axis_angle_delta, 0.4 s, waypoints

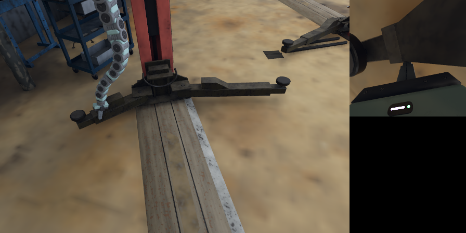R 357 84 147, 28 11 -95, -69 -67 -28, 0. Base. Camera -541 1376 1434, 15 -72 -68, -99 -15 -5

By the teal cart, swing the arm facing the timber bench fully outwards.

position: 6.3 -5.7 0.1; rotation: -0.35 -0.39 -0.85 7.6; gripper: 0.5
base: 0.0 0.0 0.0
